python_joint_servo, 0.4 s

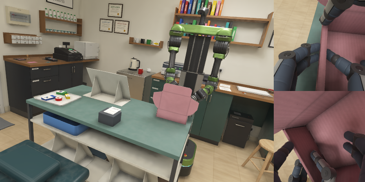R joints -19 13 84 47 -52 114, 614 52 924, 31 27 -91, -33 -87 -37, 95, tips 0 -58 145, 12 54 147, -12 54 147. L joints -11 -6 99 39 -46 75, 587 104 906, 72 8 -69, 11 -99 0, 4, tips 0 16 143, 12 -5 145, -12 -5 145. Torso joints 714. Base. Camera 1919 191 1439, -88 -37 -29, -41 90 12
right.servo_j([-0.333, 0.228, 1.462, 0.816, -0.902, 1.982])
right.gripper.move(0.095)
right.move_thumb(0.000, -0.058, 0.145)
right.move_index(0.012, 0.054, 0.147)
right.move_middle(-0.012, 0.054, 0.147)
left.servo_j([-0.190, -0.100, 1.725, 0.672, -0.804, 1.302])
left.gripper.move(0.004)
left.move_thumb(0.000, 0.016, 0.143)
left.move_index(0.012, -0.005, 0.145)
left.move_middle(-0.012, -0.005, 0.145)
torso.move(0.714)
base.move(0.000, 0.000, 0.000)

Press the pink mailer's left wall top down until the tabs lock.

right.servo_j([-0.340, 0.239, 1.436, 0.782, -0.907, 2.001])
right.gripper.move(0.079)
right.move_thumb(0.000, -0.049, 0.147)
left.servo_j([-0.190, -0.099, 1.725, 0.673, -0.807, 1.303])
left.gripper.move(0.012)
left.move_thumb(0.000, 0.020, 0.143)
left.move_index(0.012, -0.011, 0.145)
left.move_middle(-0.012, -0.009, 0.146)
